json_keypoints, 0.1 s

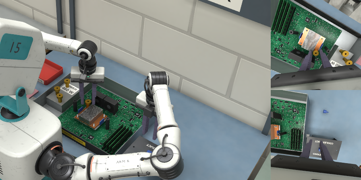R 428 -306 100, 0 0 -100, 3 -100 0, 34. L 453 16 54, 0 0 -100, -61 79 0, 34. Base. Camera -529 -819 1265, 64 40 -66, 58 -81 7
{"right": {"points": [428.1, -306.9, 219.7, 427.2, -279.3, 99.8, 428.8, -333.3, 99.6]}, "left": {"points": [452.3, 16.7, 173.9, 436.4, 38.0, 53.8, 469.5, -5.0, 54.1]}, "base": [0.0, 0.0, 0.000]}

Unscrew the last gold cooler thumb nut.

{"right": {"points": [428.2, -307.2, 219.6, 427.3, -279.6, 99.8, 428.9, -333.7, 99.5]}, "left": {"points": [452.5, 17.0, 173.9, 448.0, 43.1, 53.8, 457.9, -10.1, 54.1]}, "base": [0.2, -0.1, 0.000]}
